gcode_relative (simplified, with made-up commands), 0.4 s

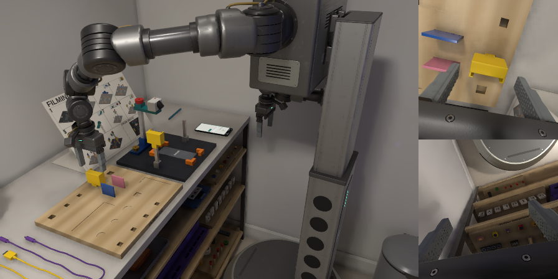R 226 -222 26, 0 0 -100, 0 100 0, 110. L 574 437 98, 0 0 -100, 99 11 0, 80. Base. Camera -258 1043 703, 46 -75 -48, -86 -51 -2

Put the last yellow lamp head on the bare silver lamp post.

T2 G91 G1 X-0.3 Y-0.7 Z-8.5
